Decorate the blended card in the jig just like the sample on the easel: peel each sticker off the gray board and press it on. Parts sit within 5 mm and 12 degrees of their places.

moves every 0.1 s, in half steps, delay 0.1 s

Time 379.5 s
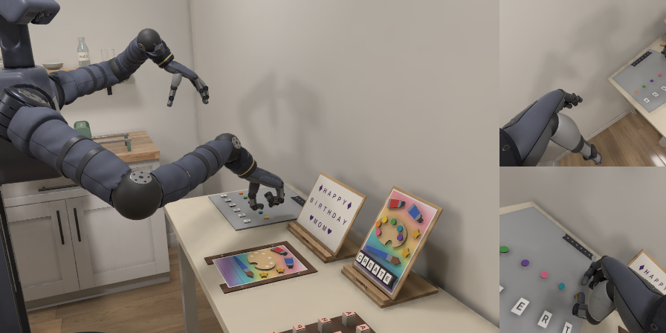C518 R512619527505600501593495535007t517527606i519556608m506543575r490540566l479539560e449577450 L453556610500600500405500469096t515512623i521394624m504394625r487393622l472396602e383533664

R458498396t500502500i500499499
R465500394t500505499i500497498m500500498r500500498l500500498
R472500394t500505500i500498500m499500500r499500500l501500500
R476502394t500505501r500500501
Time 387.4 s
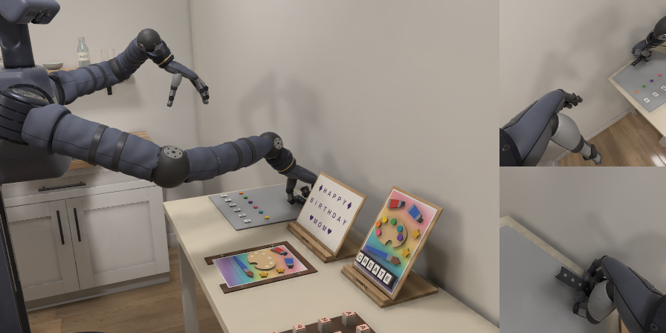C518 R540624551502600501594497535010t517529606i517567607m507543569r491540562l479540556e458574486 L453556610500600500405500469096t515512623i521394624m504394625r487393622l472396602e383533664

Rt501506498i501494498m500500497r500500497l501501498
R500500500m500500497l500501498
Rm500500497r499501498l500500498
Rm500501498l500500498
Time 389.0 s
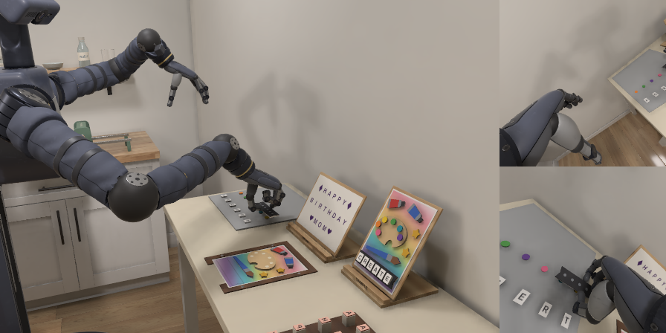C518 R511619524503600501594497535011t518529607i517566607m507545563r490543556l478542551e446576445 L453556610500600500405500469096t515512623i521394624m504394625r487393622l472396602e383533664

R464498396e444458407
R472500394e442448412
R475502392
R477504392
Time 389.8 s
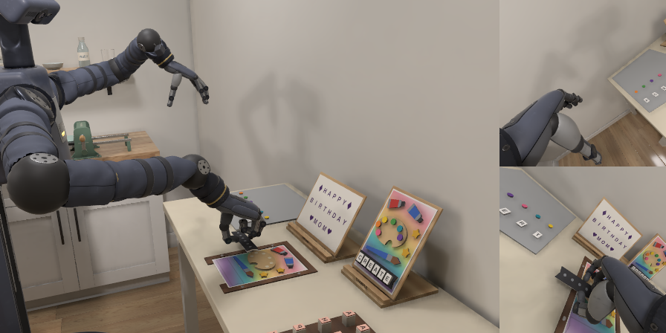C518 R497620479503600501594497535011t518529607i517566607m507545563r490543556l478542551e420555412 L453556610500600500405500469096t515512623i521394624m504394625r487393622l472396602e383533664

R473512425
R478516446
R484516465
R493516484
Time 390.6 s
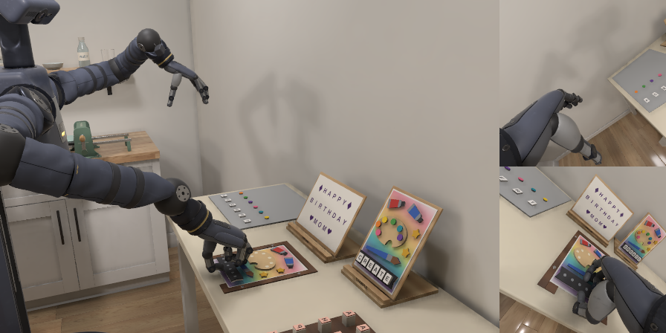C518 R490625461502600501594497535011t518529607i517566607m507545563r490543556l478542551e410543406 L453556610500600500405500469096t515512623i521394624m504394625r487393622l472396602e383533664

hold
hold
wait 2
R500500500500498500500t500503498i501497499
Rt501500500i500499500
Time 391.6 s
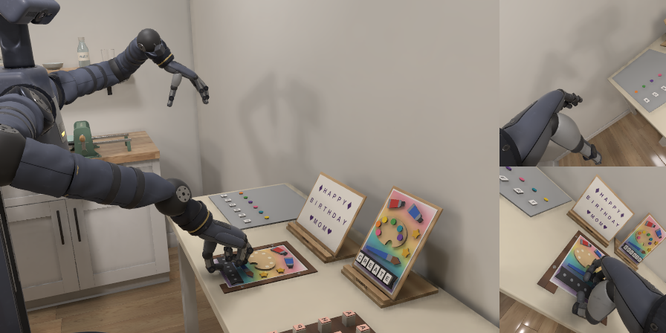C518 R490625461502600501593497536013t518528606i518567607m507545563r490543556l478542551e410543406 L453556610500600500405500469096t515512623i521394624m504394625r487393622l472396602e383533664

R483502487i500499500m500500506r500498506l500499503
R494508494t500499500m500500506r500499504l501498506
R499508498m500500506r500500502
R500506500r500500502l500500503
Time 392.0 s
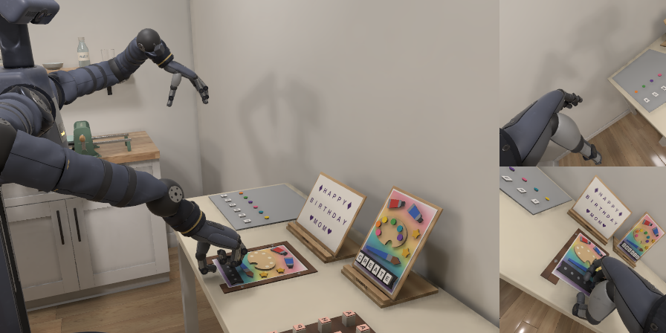C518 R487625459503600501593497536014t517527606i517567607m507544569r490541561l478540555e408540405 L453556610500600500405500469096t515512623i521394624m504394625r487393622l472396602e383533664

Rm500499504l500500502
Rr500500502l500500502
R500504500i500501500r500500502
Rr500500502
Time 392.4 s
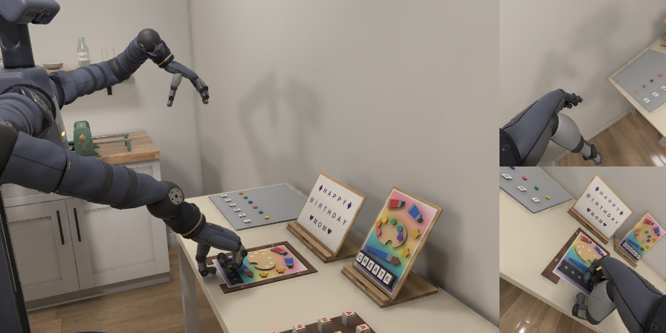C518 R487626459502600501593497536013t518527606i518567607m507543574r490541563l478539558e408540405 L453556610500600500405500469096t515512623i521394624m504394625r487393622l472396602e383533664

R500504500r500500502
Ri499501501
Ri499501502r500499501
Rr500499501
R500502500t500504500i500498502
R500494500t500505500i500496501
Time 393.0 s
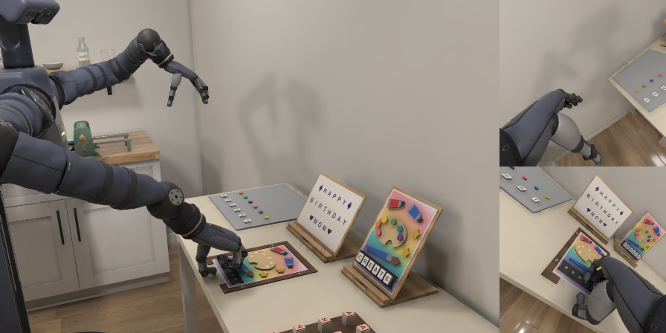C518 R487626459503600501593497536013t518527606i517567607m507543574r490540566l479539559e408540405 L453556610500600500405500469096t515512623i521394624m504394625r487393622l472396602e383533664

R499486503t500502499i500499500m500500499
R501480515t500504498i501496498m500500497r500501498l500500498
R502478531t500505497i501495497r500500497l501500497
R503482556t500500501i500498501m499500501r500500501l500500501
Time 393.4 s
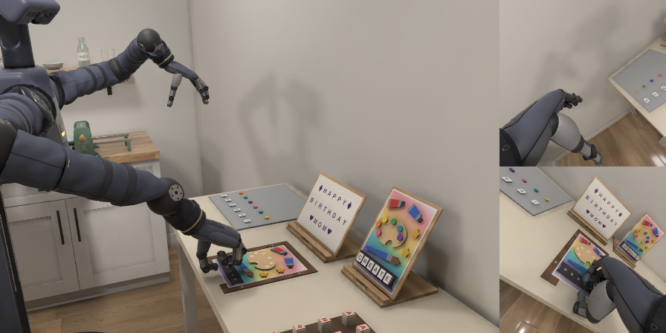C518 R487623460502600501593497536008t518530606i518564607m507543573r490540565l479539559e408540405 L453556610500600500405500469096t515512623i521394624m504394625r487393622l472396602e383533664

R508484577t500498501i500500501r500500502l500500502
R508488596t500501500i500498500m500501500r499500500l500500501
R510490606t500500501i500501501m500501501r500500501l500500501
R509492611t500500501i500501501
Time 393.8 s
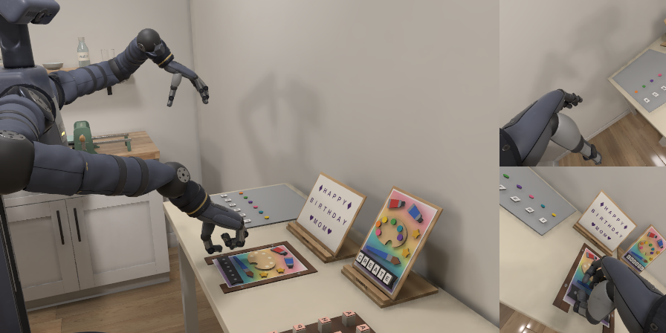C518 R489620475502600501593498536005t518532606i518561607m506543573r490540566l479539559e414548408 L453556610500600500405500469096t515512623i521394624m504394625r487393622l472396602e383533664

R509494613r500500501e569574557
R508496613501500502500
R509496613
R509498611
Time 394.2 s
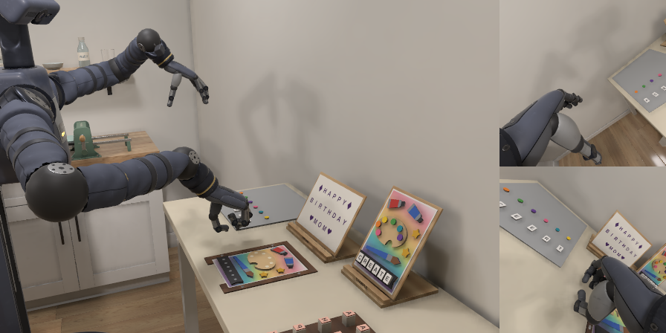C518 R491619499502600501593498536006t517532606i518562608m506544574r490540566l478539560e428564419 L453556610500600500405500469096t515512623i521394624m504394625r487393622l472396602e383533664

R509500611498500501500
R508502613
R509502613e553534598
R509502611
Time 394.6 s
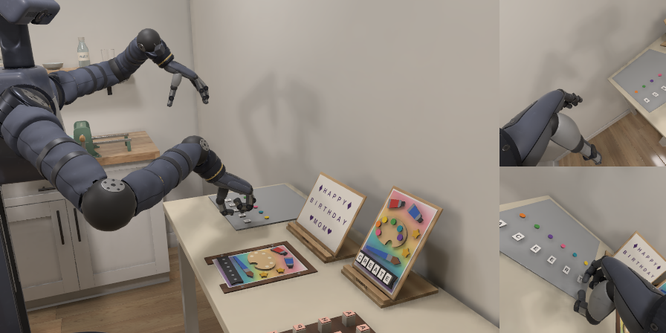C518 R493619523501600500593499536006t517532606i518562608m506544574r490540566l478539560e441577438 L453556610500600500405500469096t515512623i521394624m504394625r487393622l472396602e383533664

R509502611
R507504611
R508506609500500500500
R507510599
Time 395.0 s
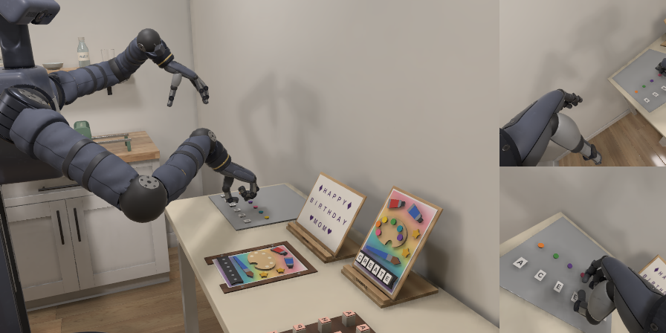C518 R496619547501600500593499536006t517532606i518562608m506544574r490540566l478539560e450582460 L453556610500600500405500469096t515512623i521394624m504394625r487393622l472396602e383533664

R506512582e511502578
R504512558
R503514535
R501518516
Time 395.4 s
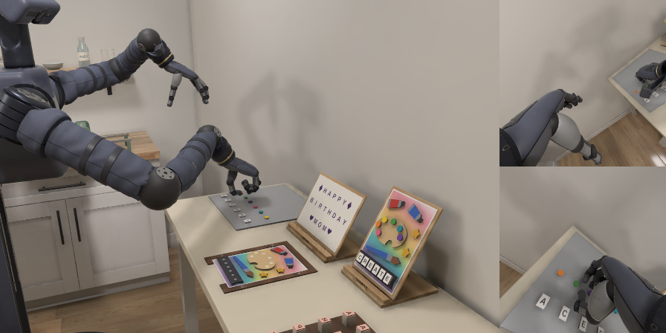C518 R497622564500600500593500536006t518532606i518562608m506544574r490540566l478539560e453583477 L453556610500600500405500469096t515512623i521394624m504394625r487393622l472396602e383533664

R501520504
R500514500
hold
hold
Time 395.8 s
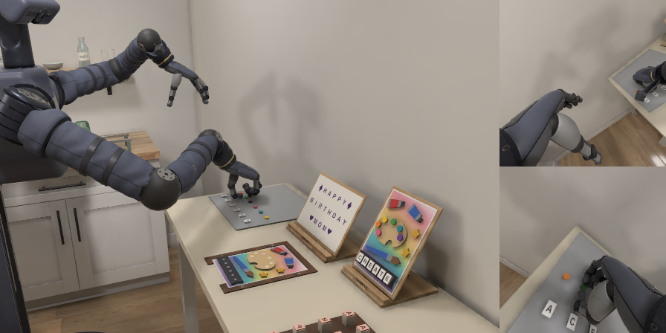C518 R498625566500600500593500536006t517532606i518562608m506544574r490540566l478539560e452584479 L453556610500600500405500469096t515512623i521394624m504394625r487393622l472396602e383533664

hold
hold
R500500500501500502500t500505500i500495500
hold
Ri500494500
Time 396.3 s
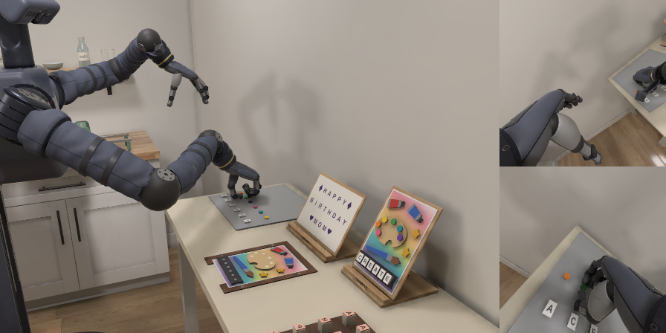C518 R497626567500600500593500536003t517534607i518560608m506544574r490540566l478539560e452585479 L453556610500600500405500469096t515512623i521394624m504394625r487393622l472396602e383533664

Ri500499499
R500500500t500499499i500497498l500500499
R500500500t500501498i501495497m500500498r500500498l501500498
R500492500t501504496i502493496m500500497r500500497l501500497
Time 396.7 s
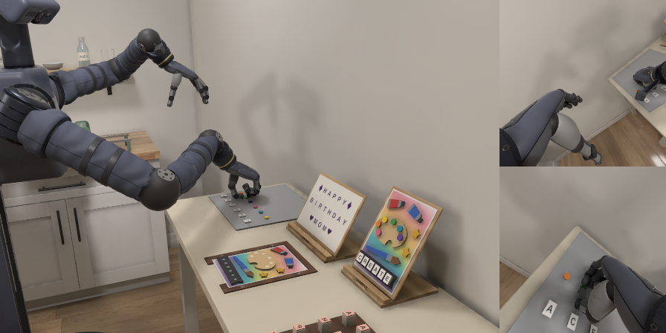C518 R497625567500600500593500536001t517535607i518559608m506544574r490540566l478539560e452584479 L453556610500600500405500469096t515512623i521394624m504394625r487393622l472396602e383533664

R501482497t501505497i501495497m500500497r500500497
R504478486t501507497i501494498m500500497r500500497l501500497
R505478471m500500497r500500497
R510480446m500500497r500500497l500500498
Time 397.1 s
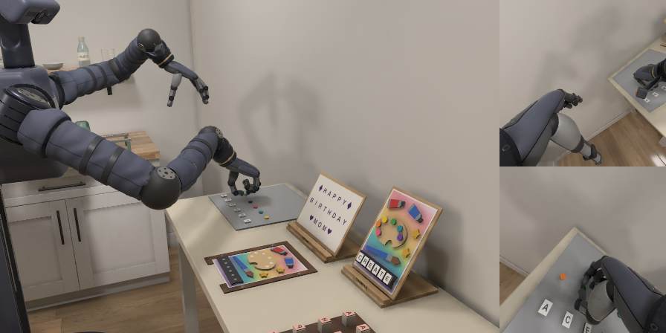C518 R498622565500600500593500536001t517534606i519557608m506544570r490540562l479539556e453584479 L453556610500600500405500469096t515512623i521394624m504394625r487393622l472396602e383533664

R513484424m500500497r500500497l500500498
R515488405e493484414
R518490395m500500497r500501497l500501498e486480406
R519492391e480480406
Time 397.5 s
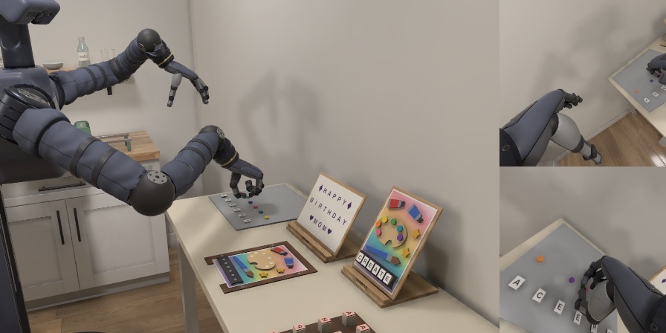C518 R501619548500600500593500536001t517534606i519557608m506544567r490540559l479539554e452581465 L453556610500600500405500469096t515512623i521394624m504394625r487393622l472396602e383533664

R519494391m500500497l500501498e472480408
R518496389e469474411
R518498389m500501498r500501499l500501499
R519498391
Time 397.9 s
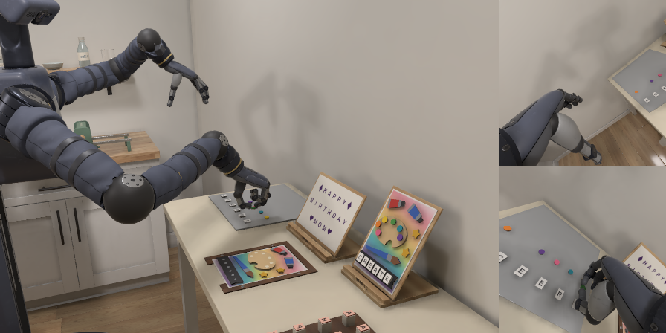C518 R504618524500600500593500536001t517534606i519557608m506544564r490541557l478541552e446577445 L453556610500600500405500469096t515512623i521394624m504394625r487393622l472396602e383533664

R519500391498502501500
R519502391r499501499l500501499
R517504391
R519504391
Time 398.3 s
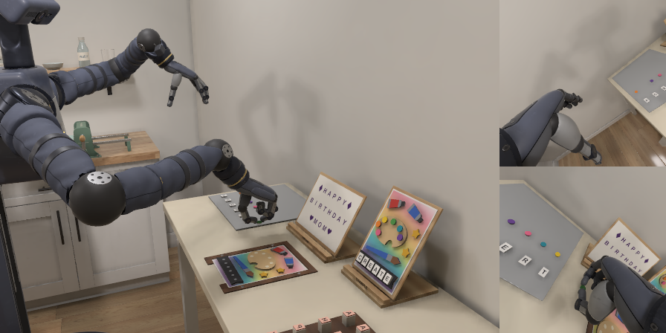C518 R508618501500600500594500535001t517534606i519557608m506545563r490542556l478542551e437570429 L453556610500600500405500469096t515512623i521394624m504394625r487393622l472396602e383533664

R517508391
R517510404
R514512420
R510514442
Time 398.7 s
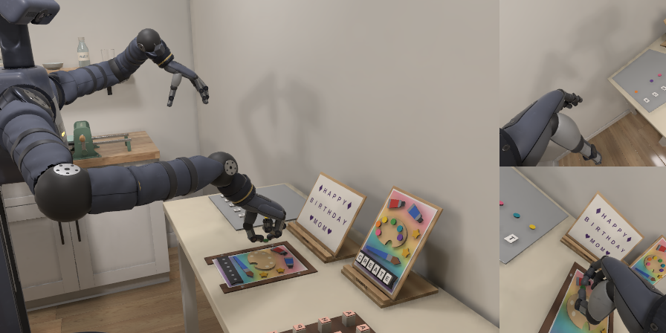C518 R511620479500600500594500535001t517534606i519557608m506545563r490542556l478542551e429563419 L453556610500600500405500469096t515512623i521394624m504394625r487393622l472396602e383533664

R507514464
R501516485
R501518496500500500500
R500514500
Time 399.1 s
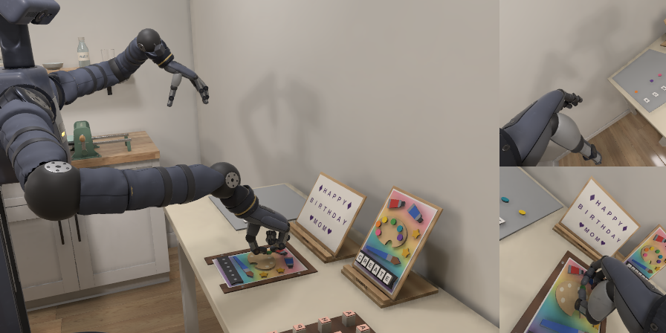C518 R512623472500600500594500535001t517534606i519557608m506545563r490542556l478542551e426562417 L453556610500600500405500469096t515512623i521394624m504394625r487393622l472396602e383533664

R500508500
R498504501
hold
hold
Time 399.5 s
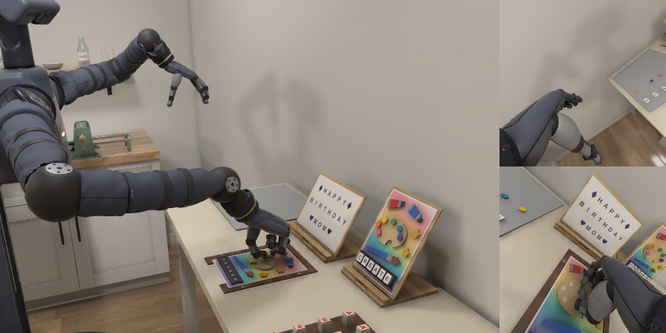C518 R512625472500600500594500535001t517534606i519557608m506545563r490542556l478542551e426562417 L453556610500600500405500469096t515512623i521394624m504394625r487393622l472396602e383533664

R500500500
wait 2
R500500500t501504498i500497499
Rt501500500i500499500
R500496500t500498500i500502500
R497490499t500496501i500503500
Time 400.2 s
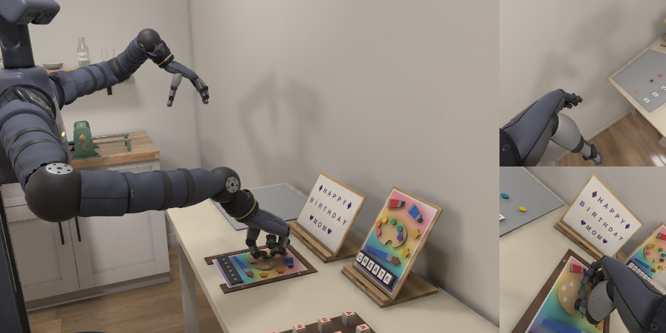C518 R512625472500600500594500535002t518534607i519557609m506545563r490542556l478542551e426562417 L453556610500600500405500469096t515512623i521394624m504394625r487393622l472396602e383533664

R488488489t500495501i500506500m500500501
R479494480t500494500i499509500m500499505r500498503l500500503
R482502483i499507499m500498507r500498506l500499504
R492506494m500498508l501497506
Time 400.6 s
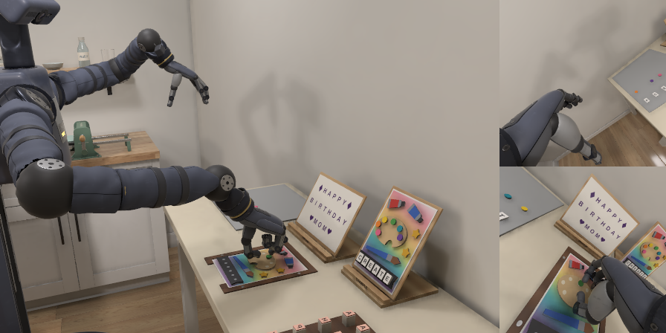C518 R509623469500600500594500535011t518528607i518564608m506544566r490541557l478542552e424560415 L453556610500600500405500469096t515512623i521394624m504394625r487393622l472396602e383533664

R501506502m500500506l501499503
R501506502m500501504r500500502l500500502
Rr500500502l501499503
hold
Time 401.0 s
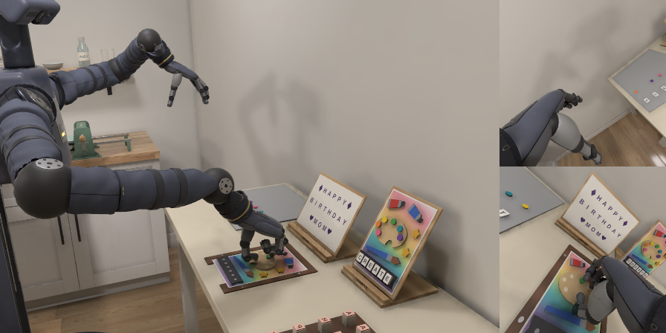C518 R509624469500600500594500535013t518527607i518567607m506544573r490540562l478541556e423560414 L453556610500600500405500469096t515512623i521394624m504394625r487393622l472396602e383533664

R500504500m500500501r500500502
R500506500r500500502l500500501
R500506500
hold
Ri499501502
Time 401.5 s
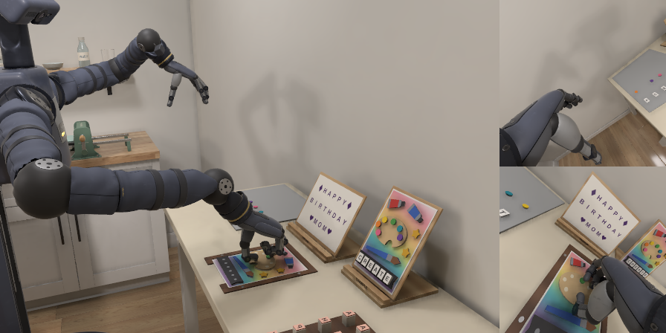C518 R509625469500600500594500535013t518527607i517566607m506544574r490540565l479539559e423560414 L453556610500600500405500469096t515512623i521394624m504394625r487393622l472396602e383533664

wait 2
R497498499i499502502
R497494499
hold
R499500498
R499502498i500500499
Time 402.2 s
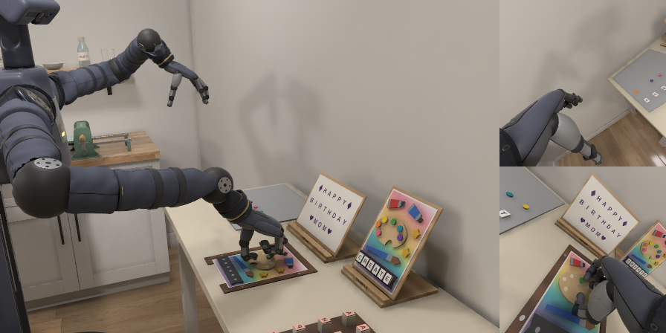C518 R509624469500600500594500535014t518527607i517568609m506544574r490540565l479539559e423559414 L453556610500600500405500469096t515512623i521394624m504394625r487393622l472396602e383533664

R500504500i500499499
hold
R500504500
R498504501
R498506501
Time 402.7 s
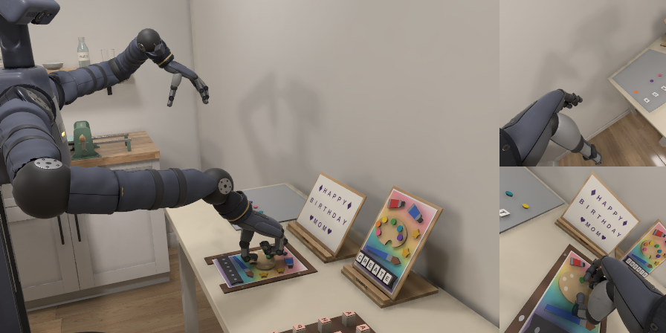C518 R509624469500600500594500535014t518526607i517567607m506544574r490540565l479539559e423560414 L453556610500600500405500469096t515512623i521394624m504394625r487393622l472396602e383533664

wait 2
R498496501t500504500i500496501
R499486503t500505500
R500480513t500501500i500499500
R501478529t500503499i500498499m500500499r500501499l500500499e513500508
